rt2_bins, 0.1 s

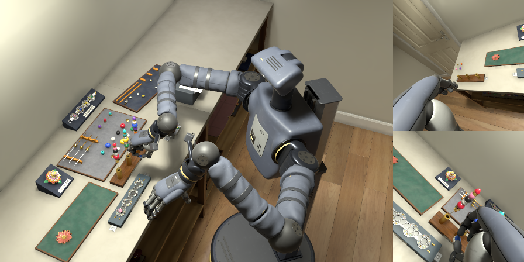R 549 -121 144, 2 -2 -100, 87 -49 3, 3, tips 18 33 106, 18 58 108, 7 44 64, -10 41 58, -22 41 52. L 531 301 374, 0 0 -100, -100 0 0, 96, tips 15 12 123, 21 -106 124, 4 -106 125, -13 -107 122, -28 -104 102. Base. Camera 676 1073 1420, -20 -69 -69, -96 27 1

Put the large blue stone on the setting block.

0 138 141 119 128 128 123 255 128 128 128 128 128 128 128 128 128 128 128 128 128 128 128 128 128 128 128 128 128 0 128 128 128 128 128 128 128 128 128 128 128 128 128 128 128 128 128 128
